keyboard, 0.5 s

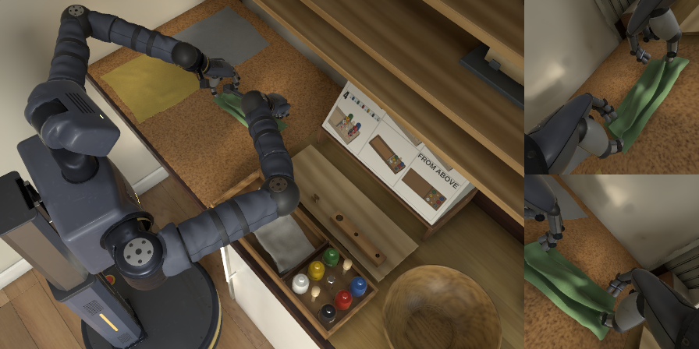R 26 1282 943, 0 100 1, 57 0 82, 37, tips 15 20 124, 24 72 125, 6 72 125, -10 40 66, -22 39 59. L -120 1284 1054, 0 100 0, -90 0 -43, 38, tips 15 -19 125, 24 -73 126, 7 -72 125, -9 -40 66, -22 -39 59. Base. Camera 1332, 0 87 50, 100 0 0

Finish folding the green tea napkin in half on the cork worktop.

R> a1 w1 q1 x14 thumb 0 9 -1 index -1 -6 0 middle 0 -6 -1 ring 0 0 -1 L> a2 s4 e1 x12 thumb 0 -4 0 index 0 5 0 middle 0 3 0
